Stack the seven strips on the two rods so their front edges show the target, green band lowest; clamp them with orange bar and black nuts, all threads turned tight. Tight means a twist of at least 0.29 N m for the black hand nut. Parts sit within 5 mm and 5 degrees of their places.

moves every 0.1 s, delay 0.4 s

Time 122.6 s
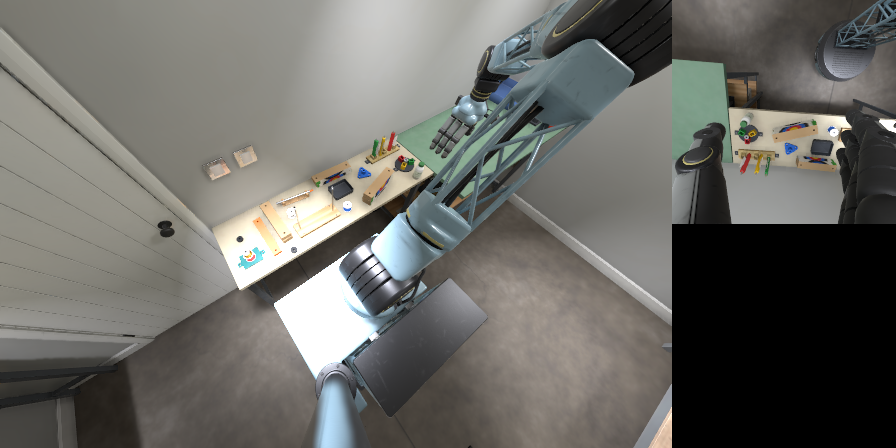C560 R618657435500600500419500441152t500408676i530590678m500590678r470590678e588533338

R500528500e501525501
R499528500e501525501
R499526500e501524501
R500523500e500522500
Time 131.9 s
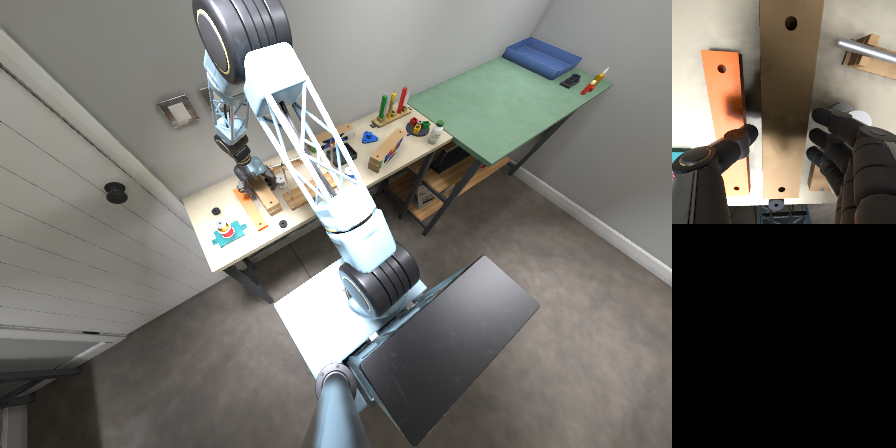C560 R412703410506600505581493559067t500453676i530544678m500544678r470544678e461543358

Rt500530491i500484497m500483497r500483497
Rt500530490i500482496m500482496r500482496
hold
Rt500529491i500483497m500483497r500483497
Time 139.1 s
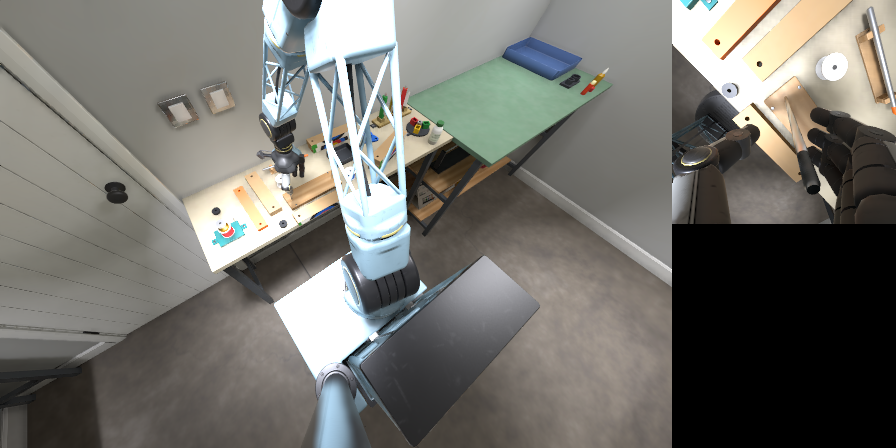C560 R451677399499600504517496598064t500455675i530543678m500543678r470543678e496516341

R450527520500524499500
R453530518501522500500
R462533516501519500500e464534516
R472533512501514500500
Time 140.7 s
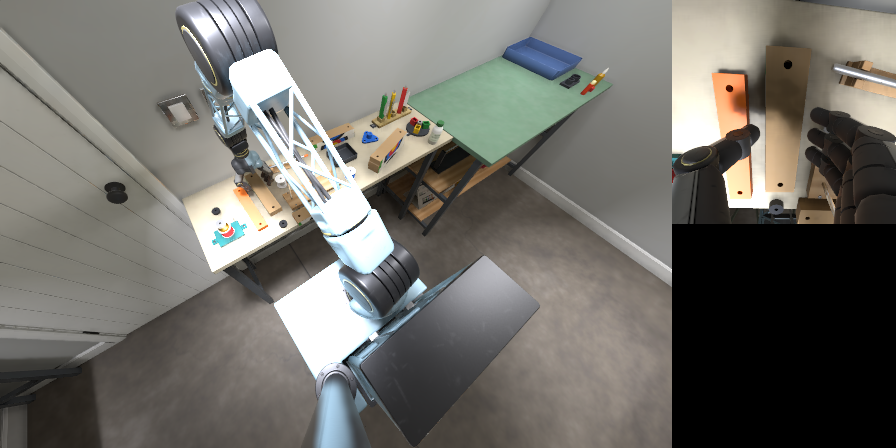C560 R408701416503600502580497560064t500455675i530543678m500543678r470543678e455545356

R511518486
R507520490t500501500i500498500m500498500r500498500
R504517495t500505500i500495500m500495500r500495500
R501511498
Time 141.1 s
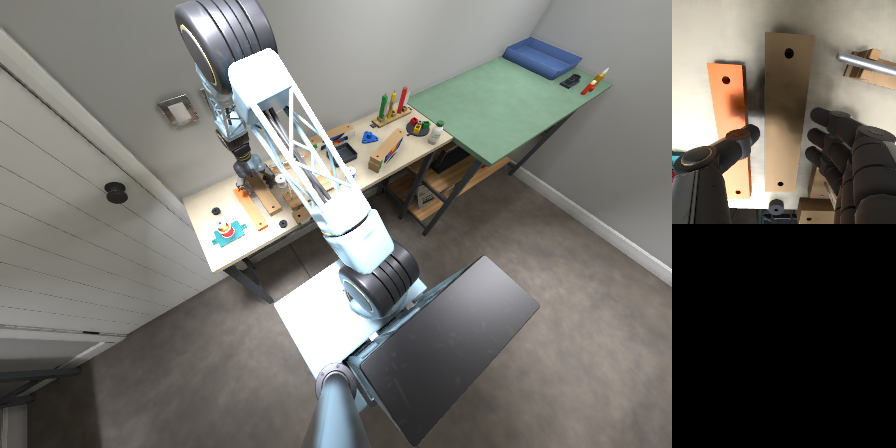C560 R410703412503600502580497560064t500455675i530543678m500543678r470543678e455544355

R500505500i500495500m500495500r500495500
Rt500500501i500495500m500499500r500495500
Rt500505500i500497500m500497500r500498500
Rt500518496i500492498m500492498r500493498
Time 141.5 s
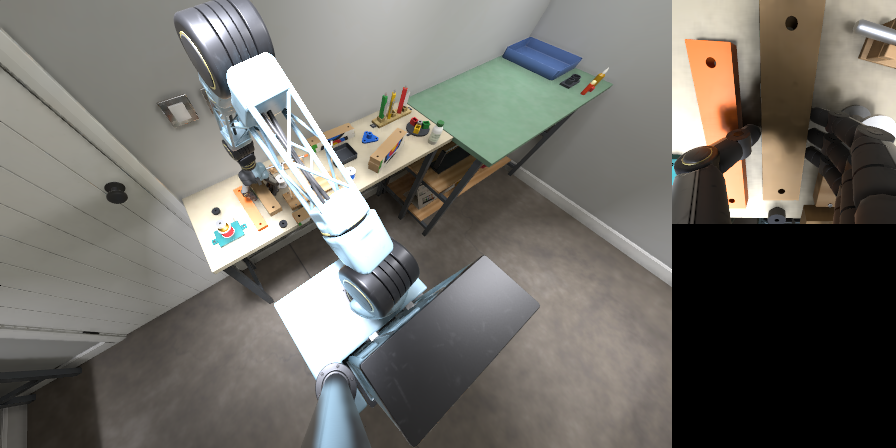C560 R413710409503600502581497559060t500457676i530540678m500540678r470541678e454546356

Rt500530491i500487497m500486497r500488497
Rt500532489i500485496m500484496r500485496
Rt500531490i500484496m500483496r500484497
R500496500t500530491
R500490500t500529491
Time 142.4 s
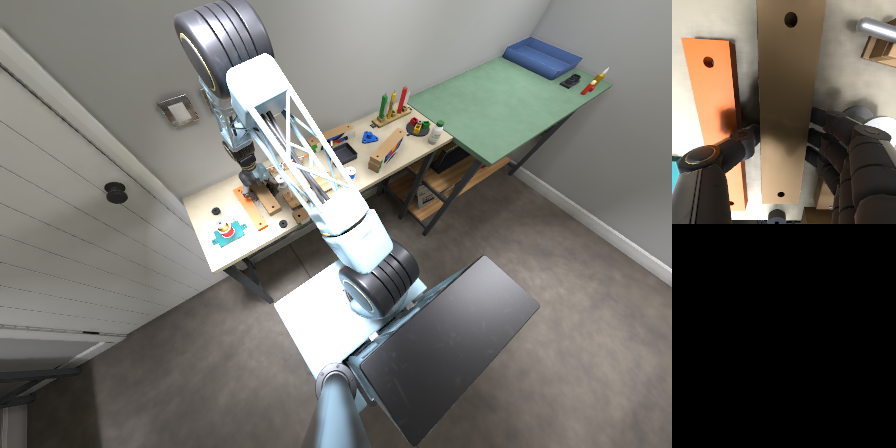C560 R413710409503600502581497559053t500461675i530537678m500537678r470538678e453547356

R502441500500498500500e524470480
R502440500500497499500i500485497e526471480
R504440500499496499500t500527492e526473480
R505440500499495500500
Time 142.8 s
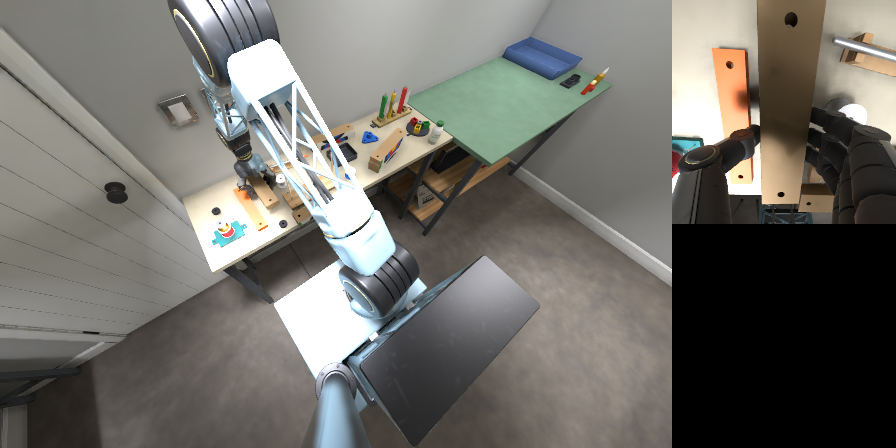C560 R413695409502600502580497559053t500461675i530537678m500538678r470538678e458539351

R507441501499493500500
R510441501500490500500
R515445500500485500500
R520453500499480500500
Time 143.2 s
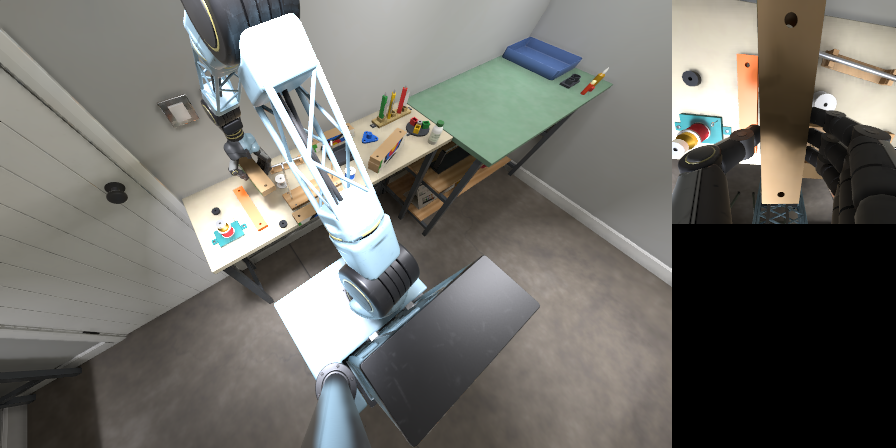C560 R414671408503600502578496563053t500461675i530537678m500537678r470538678e468527342

R527461502499474499500
R533467506499468499500
R537474510500464500500
R539481514500464500500
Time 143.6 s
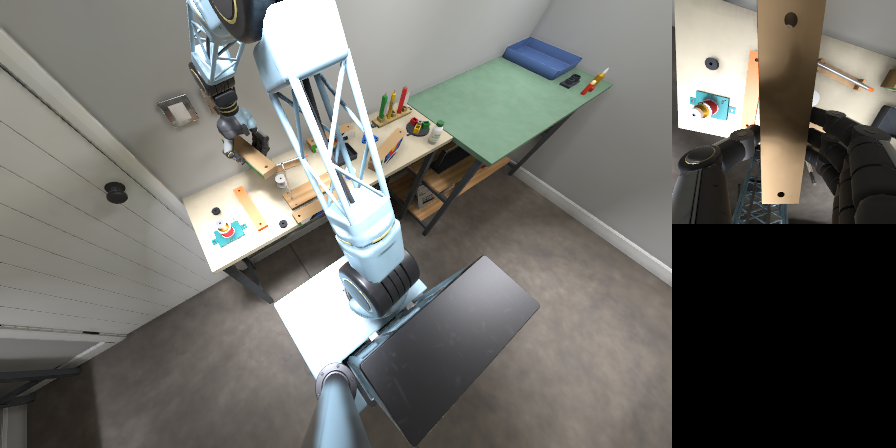C560 R419649408502600503566497575053t500461675i530537678m500537678r470538678e479517334

R539488518500464500500
R537493519500464500500
R537498520500465500500
R536505520500465499500
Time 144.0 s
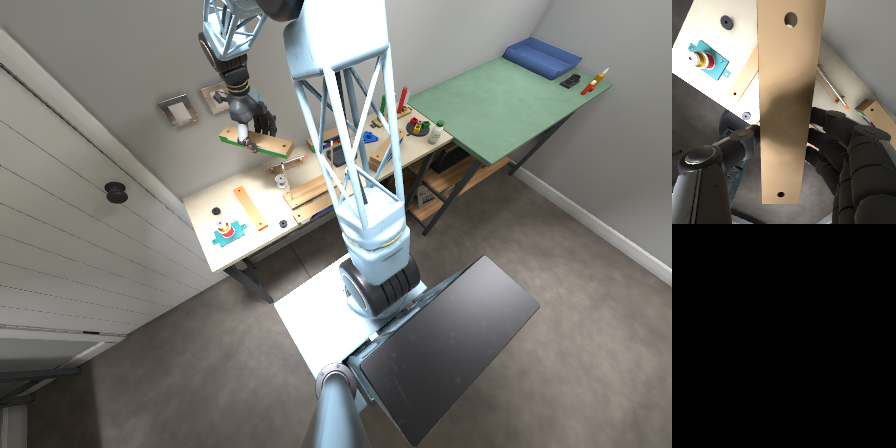C560 R432636411501600503527497596053t500461675i530537678m500537678r470538678e491511329

R534512519501466499500
R527519515501471500500
R520521510501480500500
R510519505500489500500
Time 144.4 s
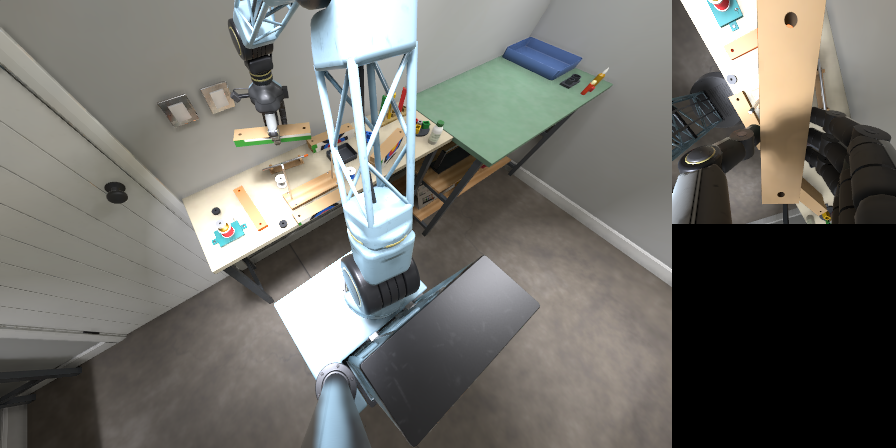C560 R447634419499600503478497598053t500461675i530537678m500537678r470538678e500510329

R503513503
R500507501
hold
R500501499501500500500
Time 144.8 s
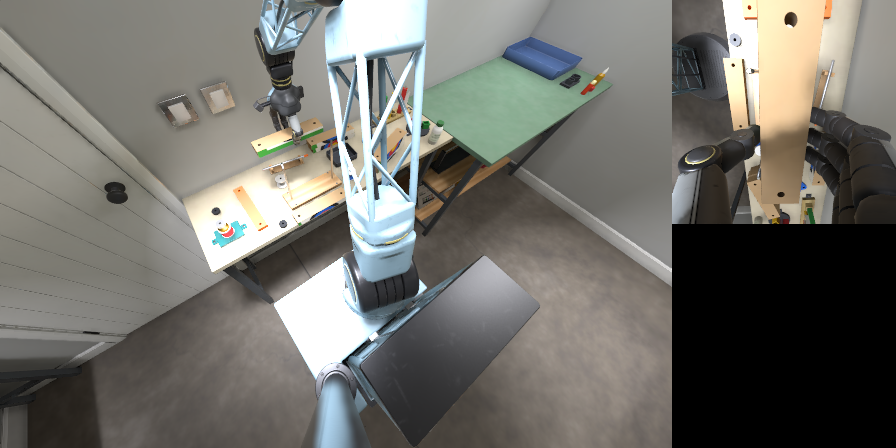C560 R457641424498600503445496584053t500461675i530537678m500537678r470538678e504511335

hold
hold
hold
R501500500
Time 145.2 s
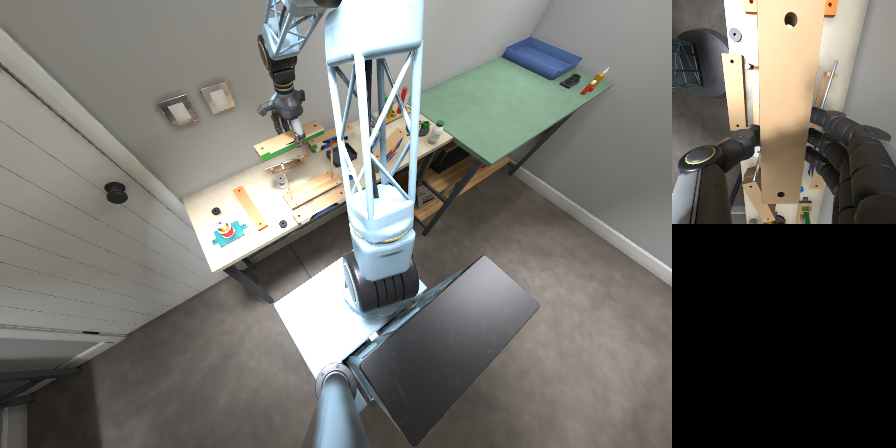C560 R457644425498600503444496583053t500461675i530537678m500537678r470538678e504512337

R505500498
R511501496
R520502493499499500500
R527503491
R529503489
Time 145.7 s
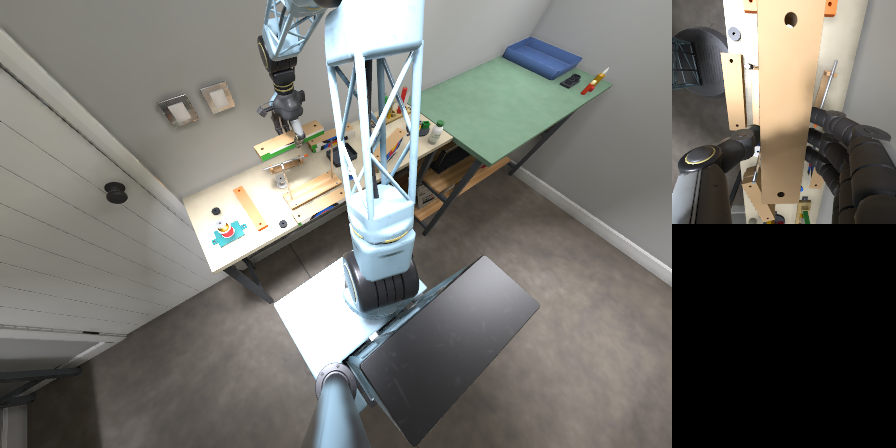C560 R457644424498600504444496582053t500461675i530537678m500537678r470538678e504512336

R527503490
R519505493
R512507496
R505510498
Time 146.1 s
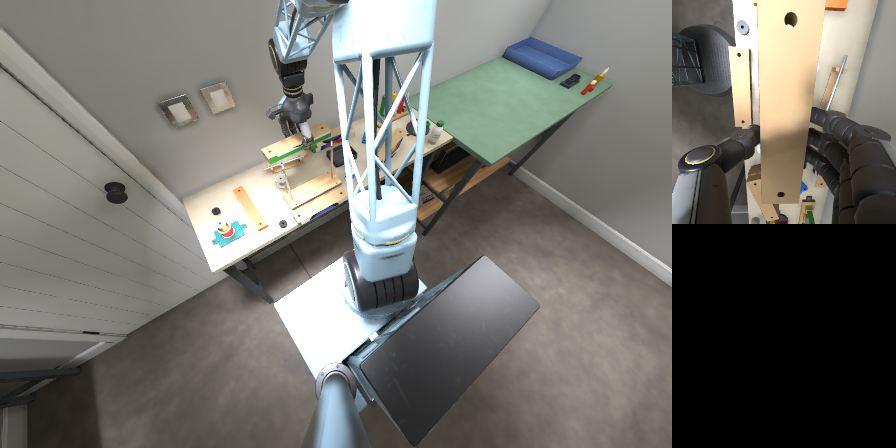C560 R466646421498600503443496582053t500461675i530537678m500537678r470538678e507511334

R502510499
R500509500
R500507500
R500504500
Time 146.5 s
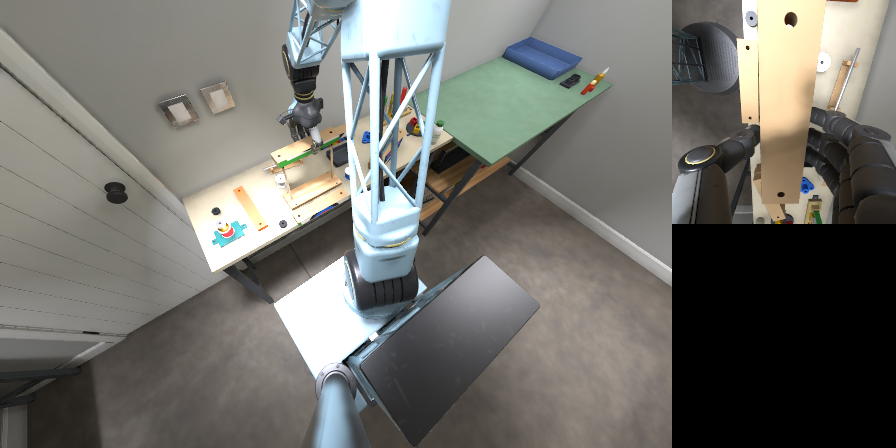C560 R473648419498600503443496582053t500461675i530537678m500537678r470538678e510509331

hold
hold
R500511500
R500520500
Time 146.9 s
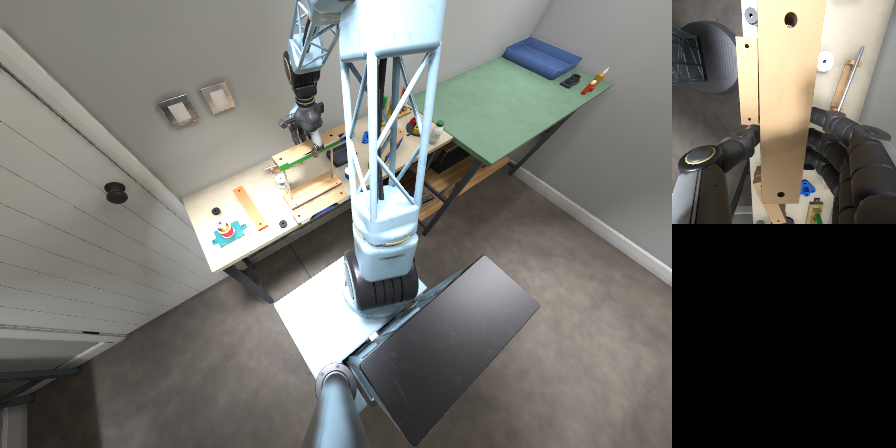C560 R473651419498600503443497582053t500461675i530537678m500537678r470538678e509510333

R500518500
hold
R500500499
hold
hold
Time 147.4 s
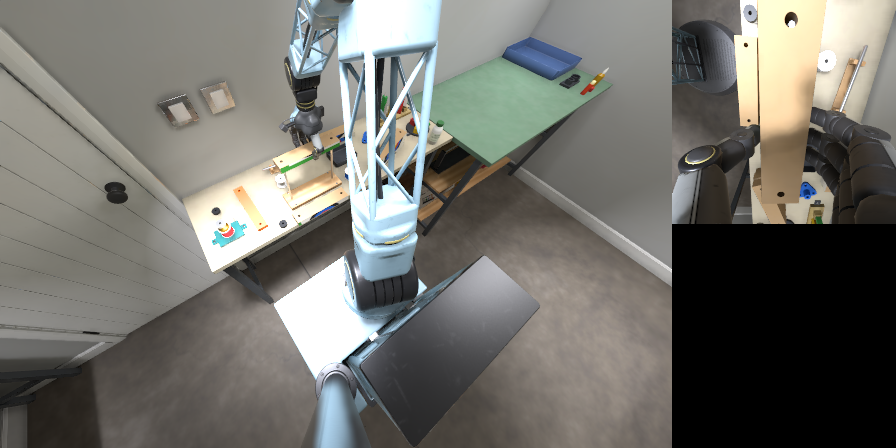C560 R473656419498600503443497582053t500461675i530537678m500537678r470538678e508511336

R500505500
R500512500
R500524500
R500533500e499511522
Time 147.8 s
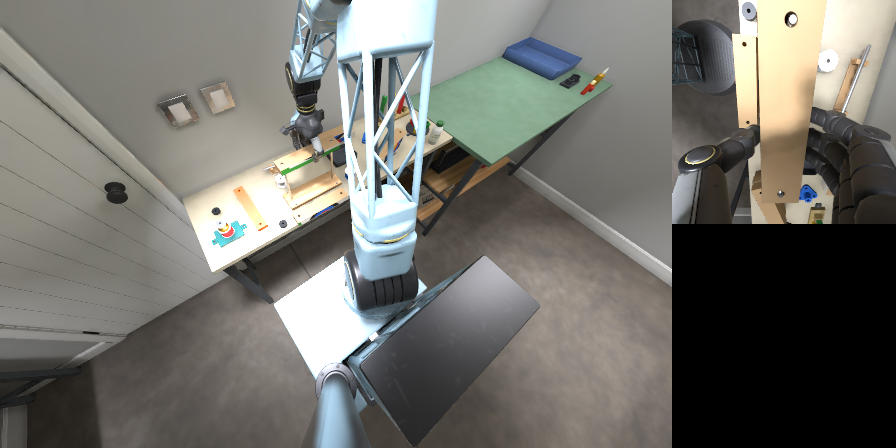C560 R473657419498600503443497582053t500461675i530537678m500537678r470538678e508512337

R501539500e497513526
R501540500
R500541500
R499541499
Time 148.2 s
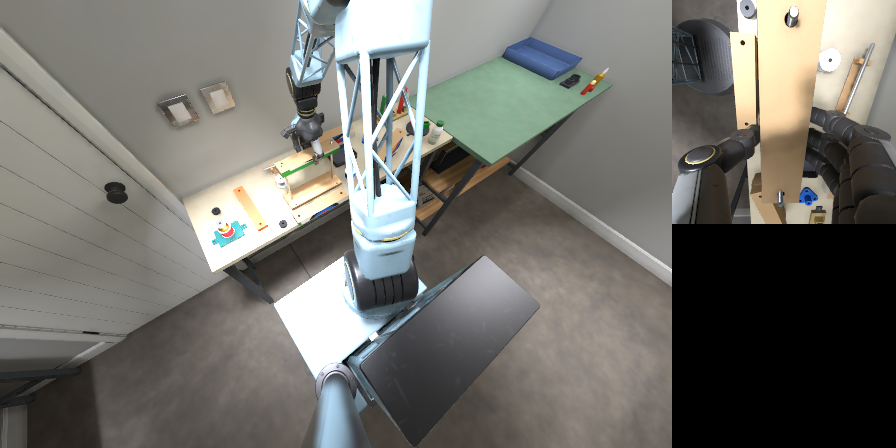C560 R473662419498600503443497582053t500461675i530537678m500537678r470538678e507513340

R500541500
R501541500
R500540500
R500537499
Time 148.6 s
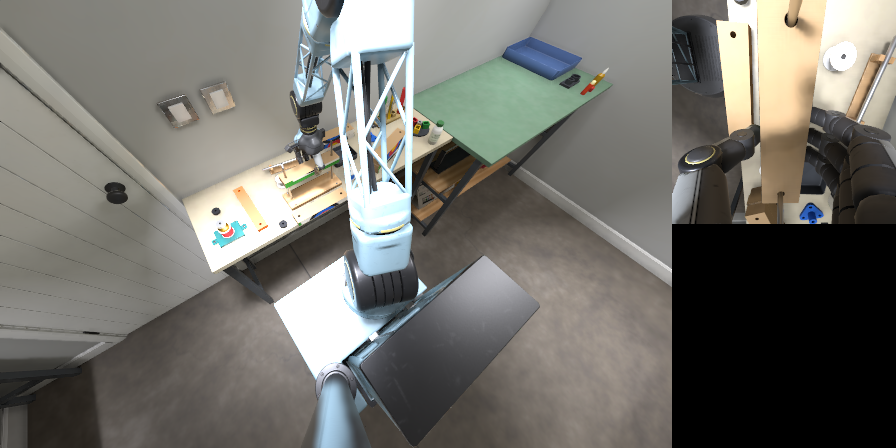C560 R473678419498600502443497582053t500461675i530537678m500537678r470538678e505520351

R500530499
R500522499
R500514500
R500510500
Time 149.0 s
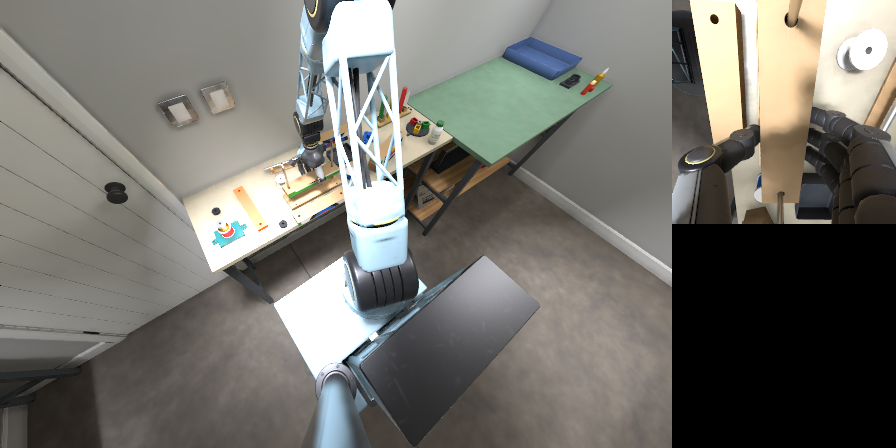C560 R473695419498600502443497582053t500461675i530537678m500537678r470538678e501528362

hold
hold
hold
hold
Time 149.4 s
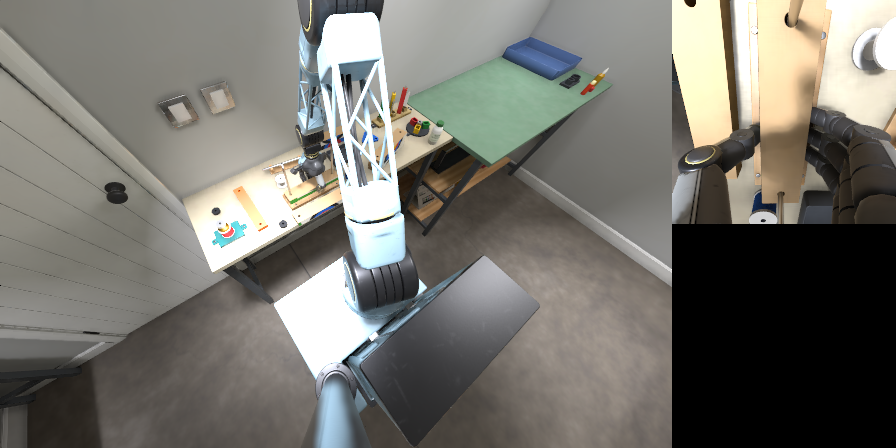C560 R473705419498600502443497582053t500461675i530537678m500537678r470538678e498534368

Rt500520495i500488498m500488498r500489498
R500499500t500507499i500496500m500496500r500496500
Rt500499500i500501500m500501500r500501500
hold
Ri500501500m500501500r500501500
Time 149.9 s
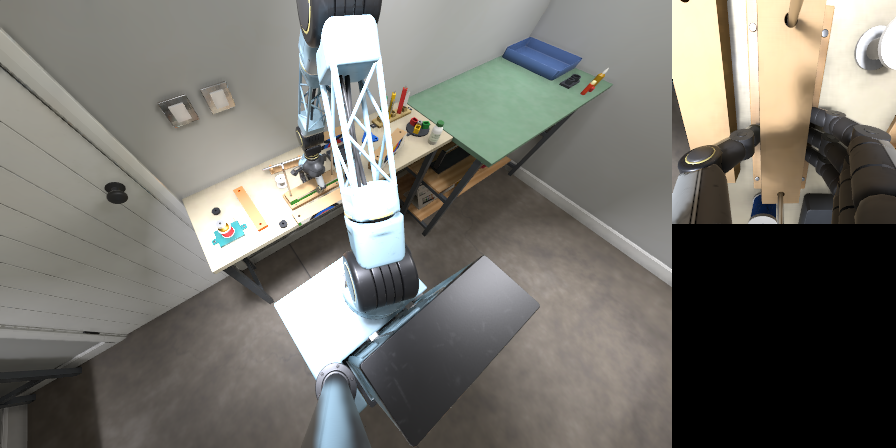C560 R473706419498600503443496582054t500460675i530538678m500538678r470538678e498535369

Rt500500499i500501500m500501500r500501500
Rt500498500i500503500m500503500r500503500
Rt500493500i500507500m500507500r500507500
Rt500492501r500506500
Rt500495501m500504500
Rt500498500
R500496500t500498500i500502500m500502500r500503500
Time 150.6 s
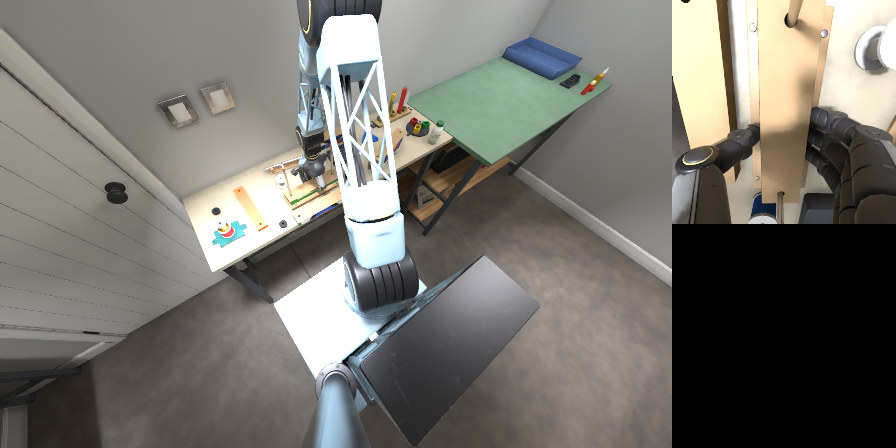C560 R473706419498600503443497582060t500457675i530541678m500541678r470541678e498535369

R500490501t500495500i500506500m500506500r500506500
R500480507t500492500i500508500m500509500r500508500
R500471517
R499467531500501500500r500504500
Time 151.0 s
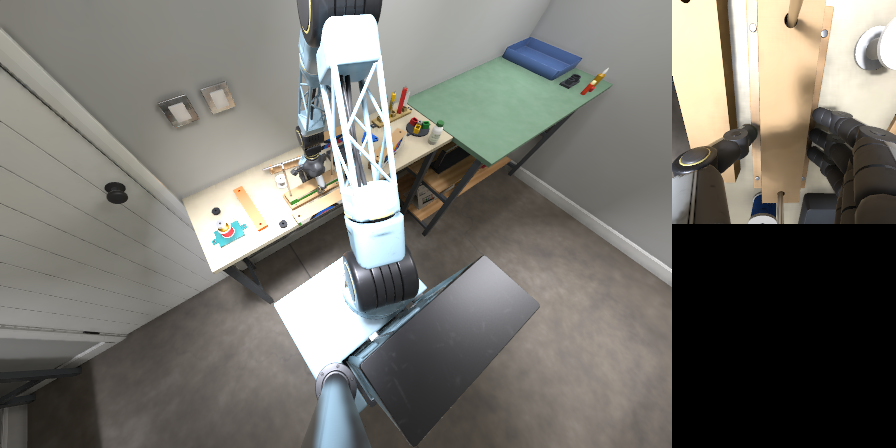C560 R473706419498600503443497582070t500452676i530546678m500546678r470546678e498534369

R499471544
R501478554500502500500
R504484558
R508487558500501500500
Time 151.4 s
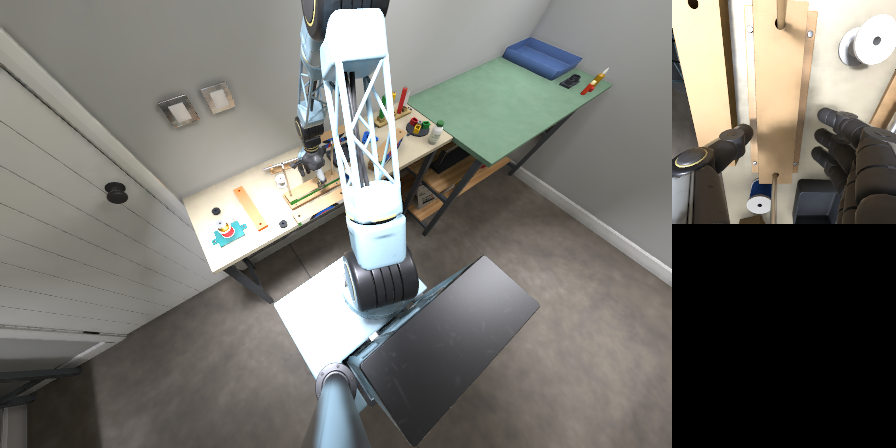C560 R473697423498600503443496582085t500445676i530553678m500553678r470553678e500531366

R511489557500501500500
R513492557
R515493557
R517495557501501500500
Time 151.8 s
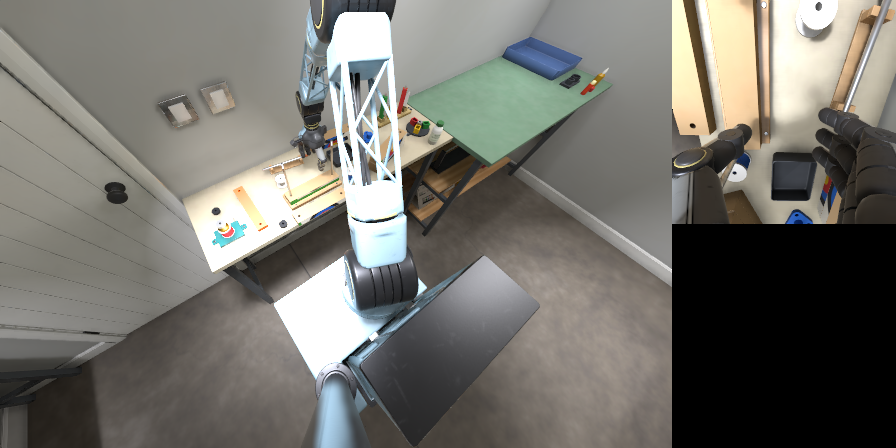C560 R473689444498600502445497583087t500444676i530554678m500554678r470554678e503533369

R517496557
R516499555500501499500
R515503551500501499500
R513510543501502499500
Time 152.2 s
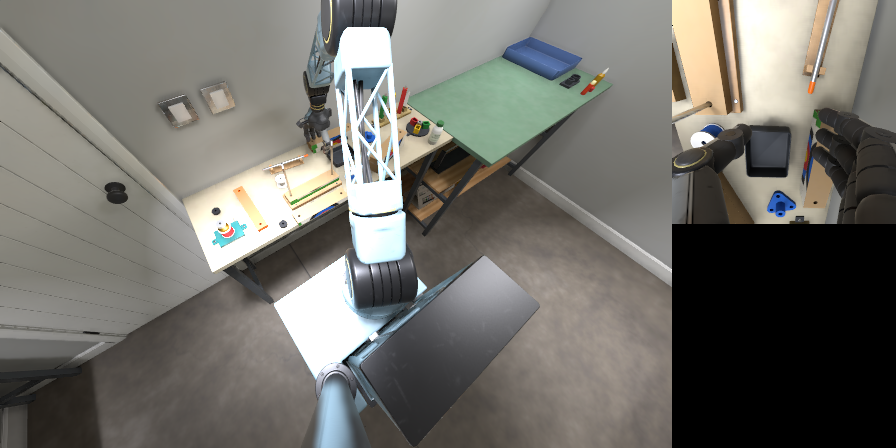C560 R479685467498600502445498584087t500444676i530554678m500554678r470554678e506542378

R511517535
R507519523501501500500
R503516512
R500510503
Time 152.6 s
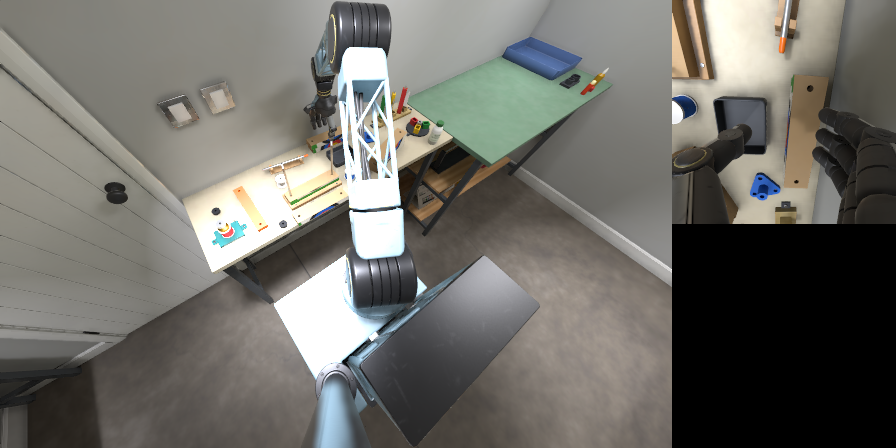C560 R485685488499600501447499585087t500444676i530554678m500554678r470554678e508556389

R500504500
hold
R500501500
hold
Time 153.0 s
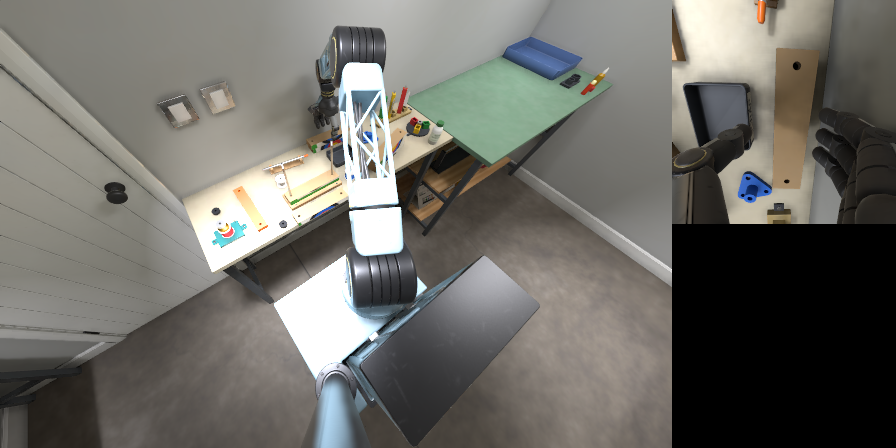C560 R488692497499600501448499585087t500444676i530554678m500554678r470554678e509568396

hold
hold
R505501503t500498500i500502500m500501500r500502500
R510503506t500496500i500504500m500503500r500504500
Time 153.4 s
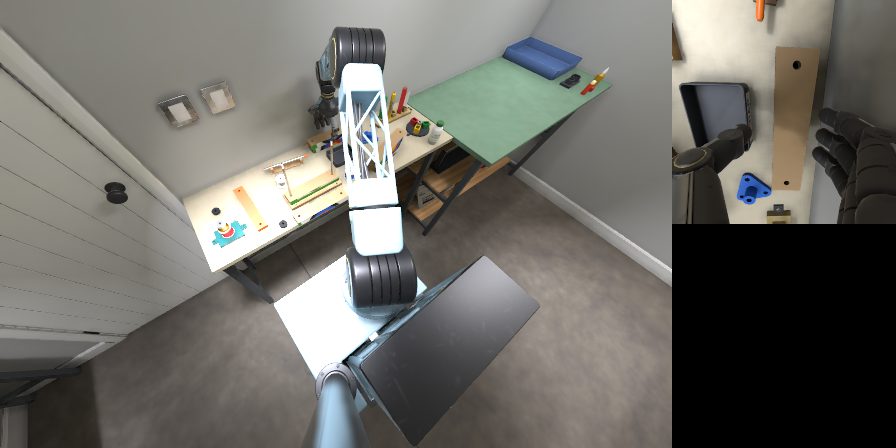C560 R488693497499600502448498585087t500444676i530554678m500554678r470554678e509568396

R516507510
R517510511r500502500
R514513508t500499500
R508514504
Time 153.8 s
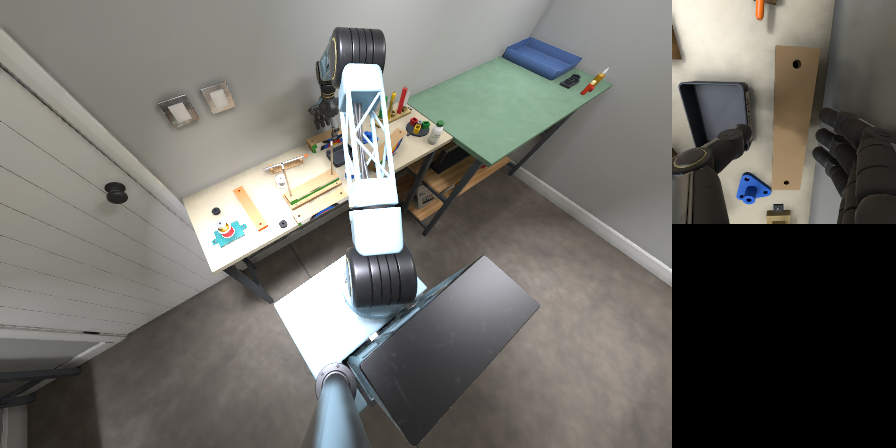C560 R489693498499600502448498585088t500443676i530554678m500555678r470555678e509568397

R503516501
R500515501t500502500i500499500m500499500r500498500
R500513500t500505500i500495500m500495500r500495500
R500511500t500509500i500492500m500492500r500492500
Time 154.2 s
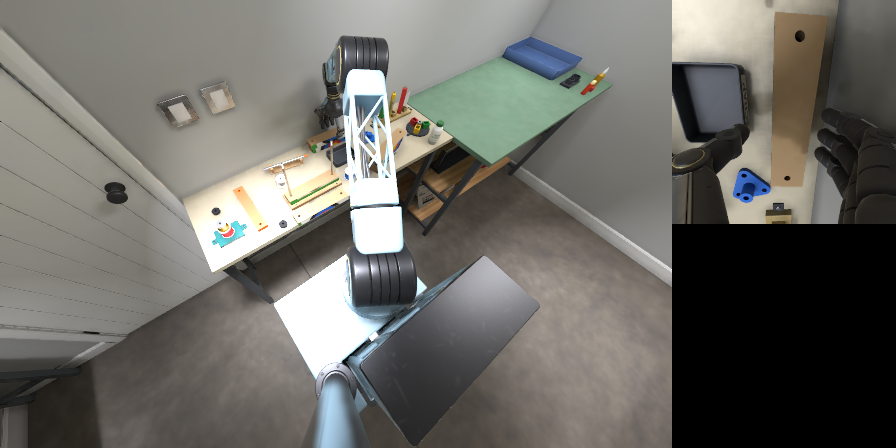C560 R494698501499600502448498585093t500441676i530557678m500557678r470557678e512573399

R500506500t500511500i500489500m500489500r500489500
Rt500511500i500489500m500488500r500488500
Rt500511500i500488500m500488500r500488500
R500499499t500511500i500488500m500488500r500488500
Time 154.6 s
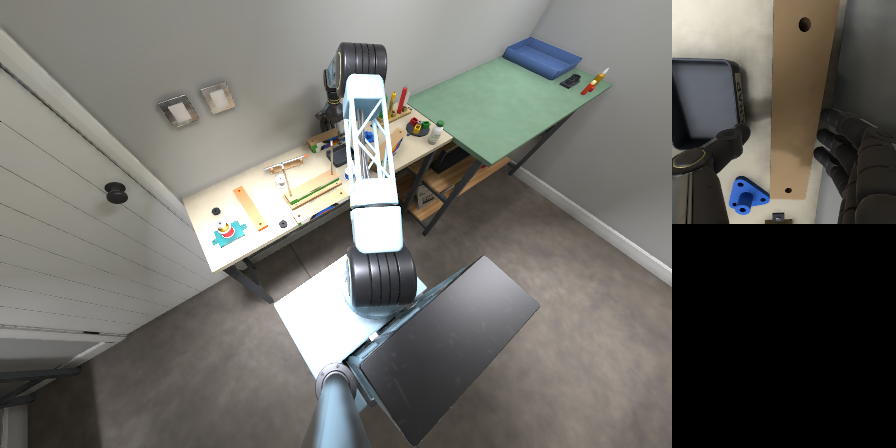C560 R495703501499600502448498585088t500443676i530555678m500555678r470554678e512577401

Rt500502500i500500499m500500499r500500499
Rt500509498i500498499m500498499r500498499
Rt500519495i500493498m500493498r500493498
R500500500501500500500t500532490i500482497m500482497r500482497
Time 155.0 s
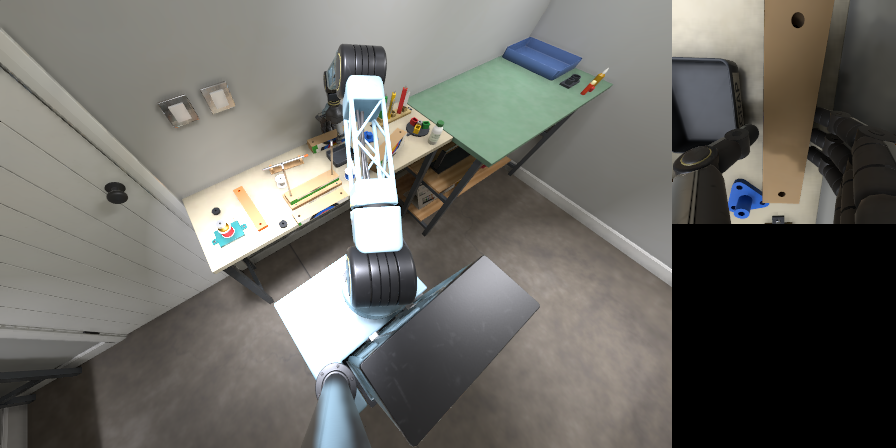C560 R495704502499600502448498585063t500455676i530542679m500542678r470541678e512578401

Ri500482497m500482497
Ri500481496m500481496r500481496
Rt500529491
Rr500483496
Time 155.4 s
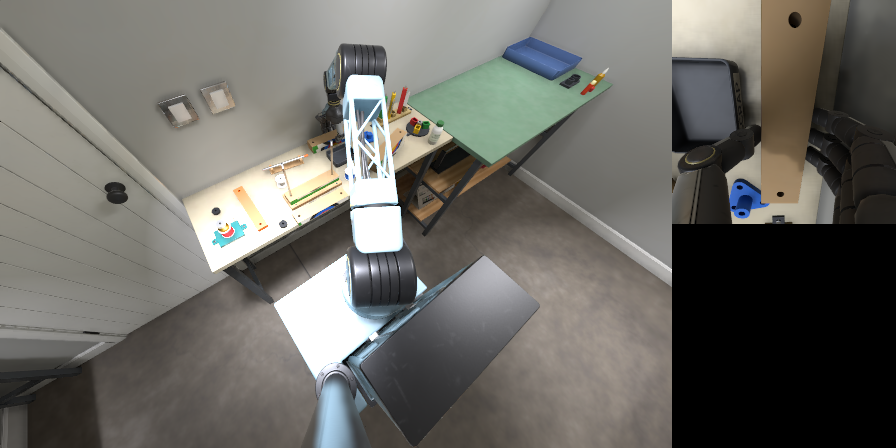C560 R495704501499600502448498585055t500461675i530540678m500540678r470539677e512578401

Rt500528491i500483496
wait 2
R500493498
R499485496
R497473488
R494464478
R491458468
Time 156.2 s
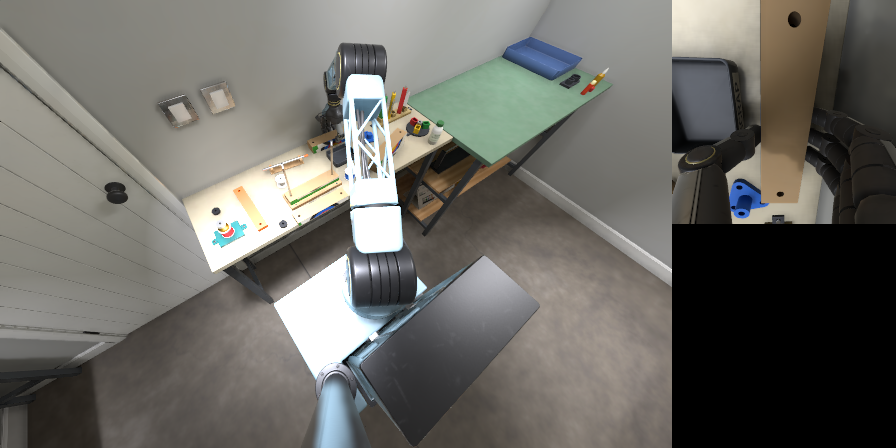C560 R495704501499600503448497585053t500462675i530539678m500538678r470538678e512577401

R490457461
R489459457
R488460456499499500500e502454466
R487462455e502457465
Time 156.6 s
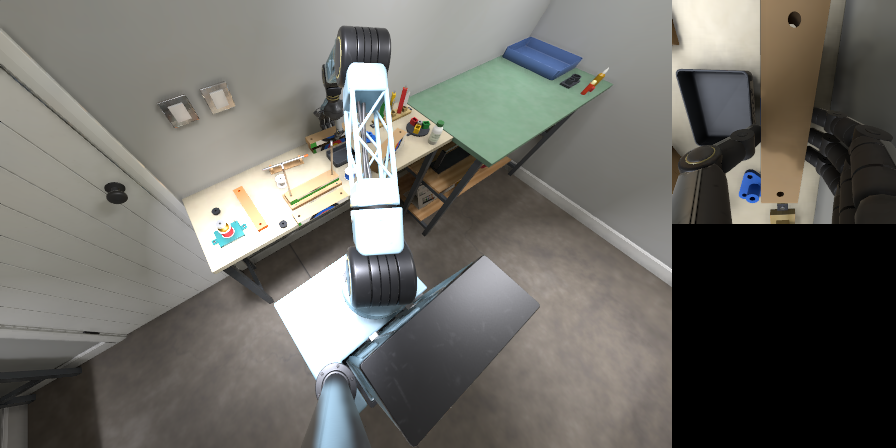C560 R493693495499600503448497585053t500462675i530539678m500538678r470538678e512568396

R488463455
R488463455
R487463454
R487464453499499500500
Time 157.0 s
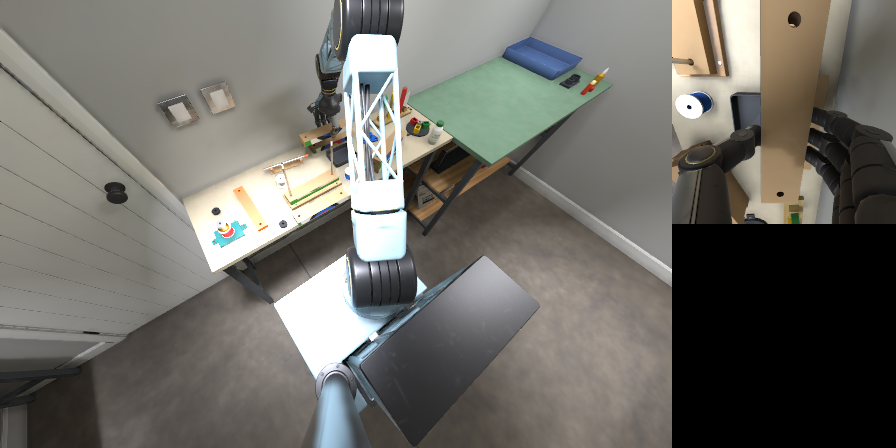C560 R489677479499600504447496585053t500462675i530539678m500538678r470538678e511547383

R488464453
R488465453
R488465453498499500500
R487468454
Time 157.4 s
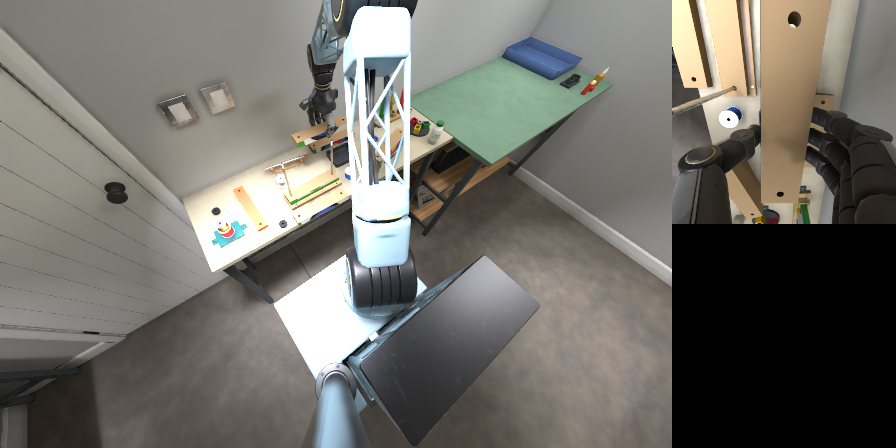C560 R484663460499600504447496585053t500462675i530539678m500538678r470538678e511531368

R488471456499499500500
R488478458499498500500
R489487461499497500500
R490499466499497500500
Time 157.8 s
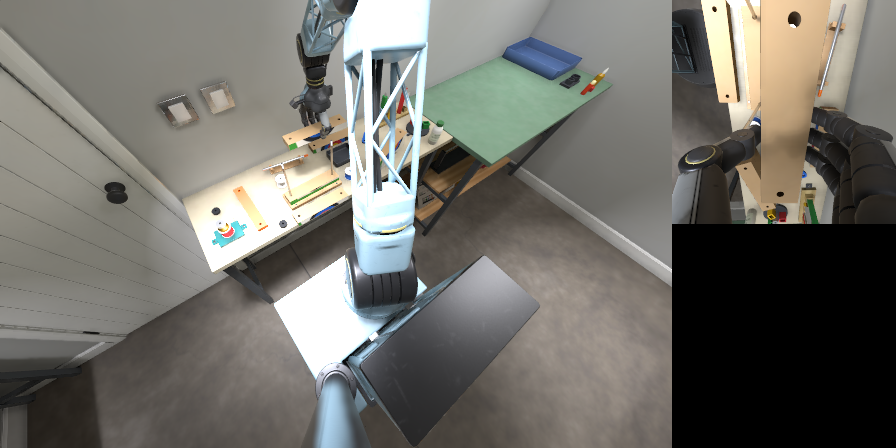C560 R479649442499600504446497584053t500462675i530539678m500538678r470538678e511518350

R492508472499498500500
R495512482499498500500
R497512491
R499508497
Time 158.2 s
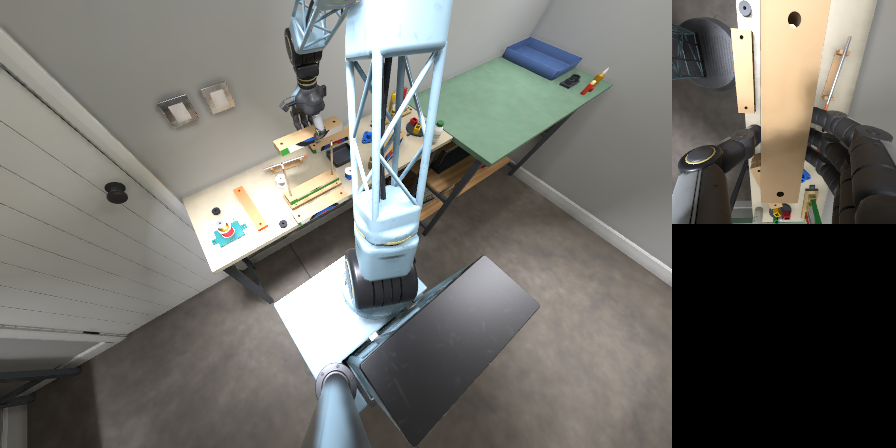C560 R475642425499600504443496582053t500462675i530539678m500538678r470538678e511510334

Rt500527492m500483496
hold
hold
hold
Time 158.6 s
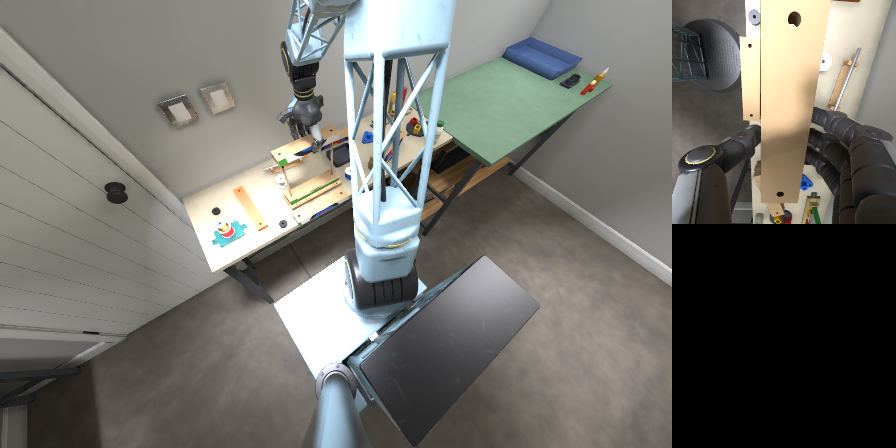C560 R473646419499600503442497581053t500462675i530539678m500538678r470538678e511509331

R500503501
R500507500500500501500
R500510500
R500510500
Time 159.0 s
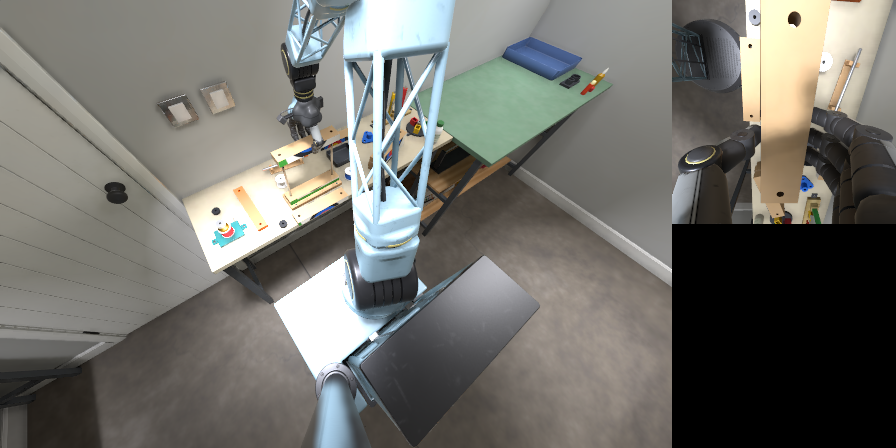C560 R473646418499600503442497581053t500461675i530539678m500538678r470538678e511509331

R500508500
R500507500
hold
hold
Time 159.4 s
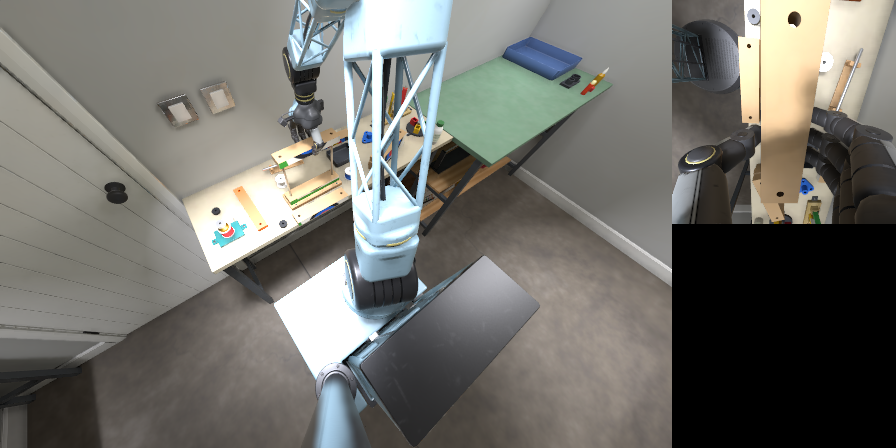C560 R473649419498600503442497581053t500461675i530539678m500538678r470538678e510510332

R500500500
hold
hold
R500511500
